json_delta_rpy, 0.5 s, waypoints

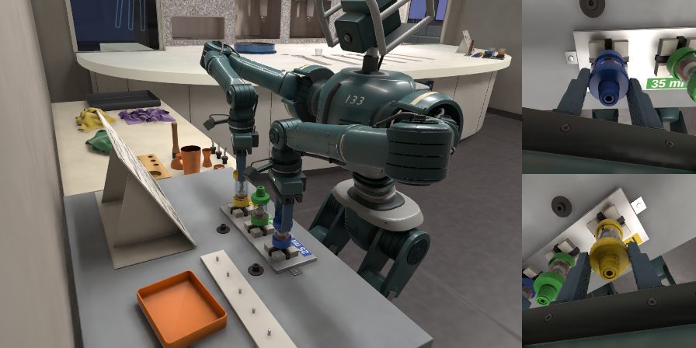R 336 -114 135, 0 -1 -100, -36 -93 1, 45. L 334 106 101, 0 0 -100, -25 -97 0, 45. Base. Camera 741 735 548, -44 -80 -41, -88 47 3

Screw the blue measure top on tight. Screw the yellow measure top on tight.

{"right": {"position": {"x": -0.3, "y": 0.5, "z": -0.1}, "rotation": {"roll": 0.5, "pitch": -0.2, "yaw": -66.9}, "grip": 0.32}, "left": {"position": {"x": -0.1, "y": -0.1, "z": -0.1}, "rotation": {"roll": -0.4, "pitch": -0.1, "yaw": -66.9}, "grip": 0.32}, "base": {"forward": 0.1, "left": 0.0, "turn_left": 0.0}}
